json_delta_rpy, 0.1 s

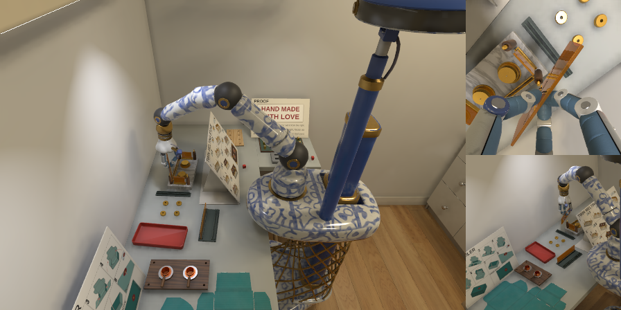R 587 -153 159, 3 4 -100, 95 30 4, 0, tips 0 -10 147, 6 4 145, -5 4 146. Base. Camera 308 827 993, -1 -78 -62, -100 1 1

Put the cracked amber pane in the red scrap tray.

{"arm": {"position": {"x": -0.5, "y": 24.0, "z": -0.4}, "rotation": {"roll": 0.2, "pitch": -0.4, "yaw": 5.1}, "grip": 0.04}}
